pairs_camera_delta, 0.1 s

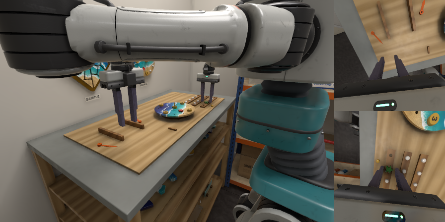R 253 -69 1029, 2 94 35, -84 -18 52, 43. L -131 30 543, 2 94 35, 68 -27 68, 37. Base. Camera 334, -2 -94 -35

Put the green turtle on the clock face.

R: position x=+0 y=+5 z=+1 rotation rx=+0.0 ry=-0.4 rz=-0.1 grip=-40 | L: position x=+0 y=+0 z=+0 | base forward=+0 left=+0 turn_left=+0.0
